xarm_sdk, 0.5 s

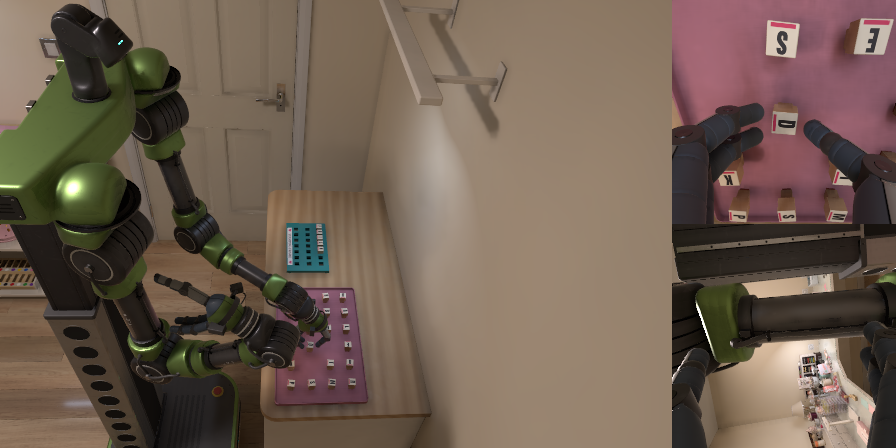R 176 -251 581, -95 29 -11, 10 -3 -99, 126, tips 0 -75 146, 12 74 147, -12 74 147. L 499 -11 51, -2 0 -100, 99 -11 -2, 33, tips 0 26 145, 12 -25 146, -12 -25 146. Base. Camera 389 -869 1410, 12 71 -69, 99 -7 10
right.set_servo_cartesian([176.3, -251.3, 581.4, -96.2, 0.2, 72.9])
right.set_gripper_position(850)
right.move_thumb(0.0, -74.8, 145.6)
right.move_index(11.5, 73.6, 146.7)
right.move_middle(-11.5, 73.6, 146.7)
left.set_servo_cartesian([498.7, -10.7, 50.7, -179.1, -0.1, 83.4])
left.set_gripper_position(226)
left.move_thumb(0.0, 25.6, 145.5)
left.move_index(11.5, -25.0, 146.4)
left.move_middle(-11.5, -24.9, 146.5)
base.move(0.0, 0.0, 0.0)

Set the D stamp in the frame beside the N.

left.set_servo_cartesian([499.2, -10.1, 38.4, -179.2, -0.1, 83.4])
left.set_gripper_position(113)
left.move_thumb(0.0, 16.0, 144.5)
left.move_index(11.5, -17.5, 146.5)
left.move_middle(-11.5, -17.3, 146.5)
